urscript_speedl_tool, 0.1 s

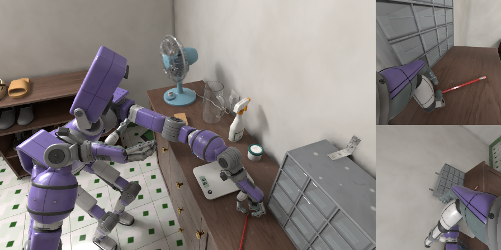R -145 460 514, 66 -13 74, 75 20 -63, 96, tips 15 -12 123, 21 106 124, 4 106 125, -13 107 122. L 224 800 440, -10 90 -42, -92 7 37, 7, tips 17 -31 106, 18 -63 108, 6 -43 74, -10 -40 66. Camera 820, 0 64 77, 100 0 0

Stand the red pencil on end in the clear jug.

speedl(in_tool([0.000, 0.000, 0.000, 0.00, 0.00, 0.00]), a=5) # right
rq_move(0) # right
set_thumb([0.000, 0.000, 0.000]) # right
set_index([0.000, 0.000, 0.000]) # right
set_middle([0.000, 0.000, 0.000]) # right
set_ring([0.000, 0.000, 0.000]) # right
speedl(in_tool([-0.019, 0.006, 0.052, 0.00, 0.00, 0.00]), a=5) # left
rq_move(235) # left
set_thumb([0.000, 0.000, 0.000]) # left
set_index([0.000, 0.000, 0.000]) # left
set_middle([0.000, 0.000, 0.000]) # left
set_ring([0.000, 0.000, 0.000]) # left
